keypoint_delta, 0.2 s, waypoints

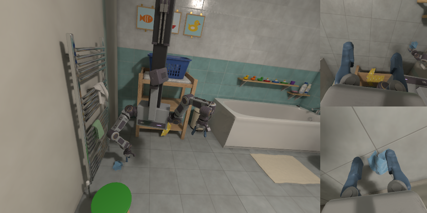R -215 1166 1102, 0 100 0, -17 0 -99, 44. L 335 534 778, 0 100 0, -99 0 11, 72. Base. Camera 1303, 5 41 91, 99 -12 0

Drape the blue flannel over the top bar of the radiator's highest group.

R499502499499501501497501502 L500501500 B500500500
